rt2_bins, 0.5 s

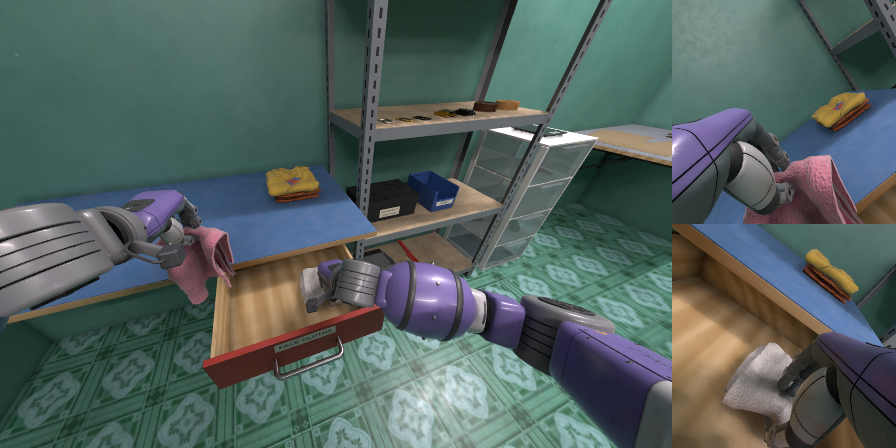R 560 -116 718, 13 1 -99, 99 4 13, 41, tips 15 19 124, 21 75 126, 4 75 125, -13 76 121. L 580 126 953, 47 -6 -88, -87 11 -47, 6, tips 12 -39 123, 21 -59 124, 4 -61 125, -12 -56 122. Base. Head -17 36. Camera 202 -26 1201, 78 -24 -58, -30 -95 0

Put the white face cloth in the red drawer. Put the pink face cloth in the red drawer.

0 123 114 177 128 126 143 144 128 128 128 128 129 128 128 128 128 128 128 128 128 128 128 128 128 128 255 128 128 128 128 128 128 128 128 128 128 128 128 128 128 128 128 128
